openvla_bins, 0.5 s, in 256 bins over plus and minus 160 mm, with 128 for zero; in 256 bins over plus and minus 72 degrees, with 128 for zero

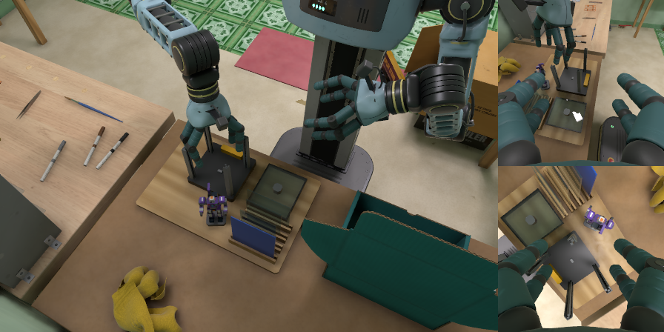R -71 -35 824, 11 76 64, -89 37 -28, 76, tips 18 -46 131, 19 46 131, -19 46 131, -19 -46 131. L 140 -111 762, -84 8 54, 26 -81 52, 83, tips 19 50 131, 19 -50 131, -19 -50 131, -19 50 131. Base. Camera 870, -3 -54 -84

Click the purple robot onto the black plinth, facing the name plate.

120 171 110 115 152 150 173 128 128 128 128 128 128 128 128 128 128 128 128 128 128 128 128 128 128 191 128 128 128 128 128 128 128 128 128 128 128 128 128 128 128
